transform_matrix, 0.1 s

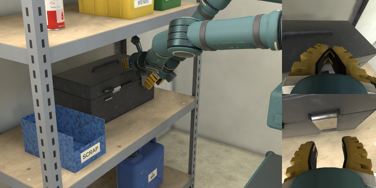R 756 -178 638, 59 -1 -81, -3 -100 -1, 49. L 818 -93 740, 88 -38 -28, -39 -92 1, 0. Camera -53 1076 1187, 53 -76 -37, -82 -57 0
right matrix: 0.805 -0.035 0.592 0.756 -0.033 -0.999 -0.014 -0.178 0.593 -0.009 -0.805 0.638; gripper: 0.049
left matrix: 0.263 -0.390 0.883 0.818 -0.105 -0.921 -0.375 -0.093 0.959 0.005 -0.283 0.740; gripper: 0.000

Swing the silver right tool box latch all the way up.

right matrix: 0.808 -0.051 0.587 0.758 -0.043 -0.999 -0.028 -0.176 0.588 -0.002 -0.809 0.635; gripper: 0.048
left matrix: 0.260 -0.392 0.882 0.821 -0.106 -0.920 -0.378 -0.097 0.960 0.005 -0.280 0.740
